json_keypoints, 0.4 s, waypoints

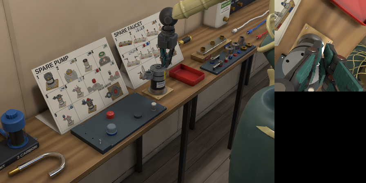R 636 -367 1017, 1 0 -100, -100 -3 -1, 7. Camera 28 1120 1910, 38 -74 -55, -89 -46 0
{"arm": {"points": [635.5, -367.2, 1137.2, 649.7, -366.4, 1017.3, 622.6, -367.2, 1017.1]}}

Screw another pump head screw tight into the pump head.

{"arm": {"points": [626.8, -364.2, 1134.9, 635.3, -369.1, 1014.8, 617.4, -359.3, 1014.9]}}
